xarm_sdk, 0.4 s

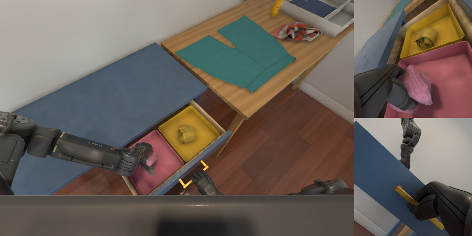R 246 -68 33, 52 42 -74, 58 46 67, 0, tips 13 44 100, 18 47 103, 4 42 102, -10 46 101, -23 56 91. L 330 127 68, -12 3 -99, -96 27 12, 17, tips 5 -25 104, 18 -54 106, 3 -55 106, -10 -54 102, -24 -55 91. Base. Head 0 60. Camera 121 1 778, 50 0 -87, 0 -100 0
right.set_servo_cartesian([246.4, -68.4, 32.8, 137.9, -0.3, 128.3])
right.set_gripper_position(0)
right.move_thumb(12.6, 43.9, 100.3)
right.move_index(18.2, 46.7, 103.5)
right.move_middle(3.6, 42.1, 101.7)
right.move_ring(-10.4, 45.7, 100.9)
right.move_little(-23.4, 56.1, 91.4)
left.set_servo_cartesian([330.0, 126.6, 68.4, 173.0, 0.0, -105.5])
left.set_gripper_position(178)
left.move_thumb(5.3, -24.7, 103.8)
left.move_index(17.7, -53.8, 105.6)
left.move_middle(3.1, -54.5, 105.9)
left.move_ring(-10.4, -53.6, 102.0)
left.move_little(-23.6, -54.5, 91.5)
base.move(0.0, 0.0, 0.0)
head.move(-0.1, 60.1)

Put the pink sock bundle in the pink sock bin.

right.set_servo_cartesian([244.8, -69.5, 38.7, 137.6, -0.3, 128.0])
right.move_thumb(19.8, 75.2, 74.6)
right.move_index(16.3, 27.4, 93.0)
right.move_middle(3.5, 38.2, 99.1)
right.move_ring(-9.9, 41.9, 99.2)
right.move_little(-22.7, 53.3, 91.0)
left.set_servo_cartesian([328.9, 126.6, 29.1, 173.2, 0.0, -105.5])
left.set_gripper_position(22)
left.move_thumb(4.8, -28.3, 103.4)
left.move_index(17.2, -52.0, 105.4)
left.move_middle(3.3, -53.1, 105.4)
left.move_ring(-10.3, -53.4, 101.8)
left.move_little(-23.5, -54.4, 91.4)
base.move(0.1, 0.1, 0.0)
